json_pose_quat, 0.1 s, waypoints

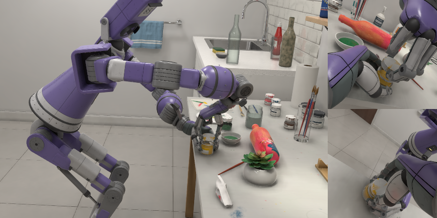R 517 -288 71, 0 0 -100, -100 2 0, 40, tips 14 18 124, 24 72 126, 6 72 126, -10 43 55. L 518 -288 23, 23 -85 -47, -97 -26 0, 41, tips 16 -16 124, 24 -71 126, 7 -73 124, -10 -43 56. Camera 353 -1591 612, -1 95 -32, 100 2 4
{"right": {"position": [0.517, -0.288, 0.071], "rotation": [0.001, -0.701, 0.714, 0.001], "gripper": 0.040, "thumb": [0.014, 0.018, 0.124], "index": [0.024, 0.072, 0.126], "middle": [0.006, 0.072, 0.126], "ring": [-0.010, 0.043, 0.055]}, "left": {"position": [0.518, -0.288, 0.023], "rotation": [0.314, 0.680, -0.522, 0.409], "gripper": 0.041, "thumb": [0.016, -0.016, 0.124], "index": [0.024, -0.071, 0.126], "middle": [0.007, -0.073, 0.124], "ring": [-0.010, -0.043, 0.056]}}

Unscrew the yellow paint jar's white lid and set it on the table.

{"right": {"position": [0.516, -0.287, 0.070], "rotation": [0.000, -0.698, 0.716, -0.001], "gripper": 0.025, "thumb": [0.015, 0.039, 0.120], "index": [0.023, 0.061, 0.123], "middle": [0.006, 0.062, 0.122], "ring": [-0.010, 0.043, 0.056]}, "left": {"position": [0.518, -0.289, 0.023], "rotation": [0.312, 0.681, -0.523, 0.407], "gripper": 0.026, "thumb": [0.019, -0.058, 0.110], "index": [0.021, -0.053, 0.120], "middle": [0.006, -0.052, 0.117], "ring": [-0.010, -0.042, 0.057]}}
